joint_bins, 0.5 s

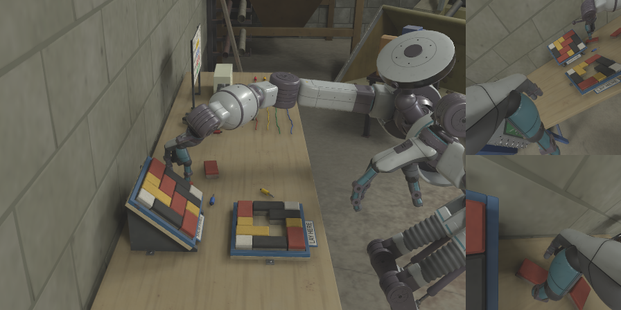R joints 134 3 -94 58 62 -98 99, 954 65 76, 0 0 -100, 68 -74 0, 47, tips 21 12 153, 22 104 154, 8 55 93. L joints -34 72 117 115 99 -98 9, 414 624 290, 0 0 -100, -100 0 0, 119, tips 21 14 152, 30 -130 154, 6 -130 154. Torso joints 274. Base. Camera 791 1681 914, -1 -90 -43, -100 1 0

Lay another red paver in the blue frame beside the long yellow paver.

126 127 128 125 126 130 127 101 128 128 128 128 127 127 128 128 128 128 128 128 128 128 128 128 255 128 128 128 128 128 128 128 128 128 128 128 128 128
